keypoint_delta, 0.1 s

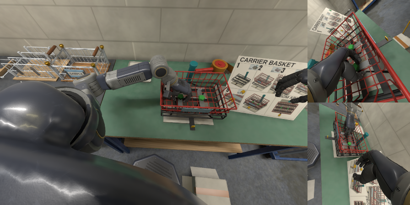R 477 340 234, 0 100 0, -74 0 67, 30, tips 15 24 124, 21 70 125, 4 69 125, -13 70 122, -27 72 109. L 135 506 329, 1 100 1, -100 1 0, 36, tips 14 -23 124, 23 -73 125, 6 -75 126, -10 -40 66, -21 -39 60. Base. Head 28 58. Camera 617, 0 85 52, 100 0 0

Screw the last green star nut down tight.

R499498496497501504504501498t500500500i500499500m500500500r500500500l500501500 L512499509504500501495500500t501500500i501502500m500504499r500500500l500500500 B499500500
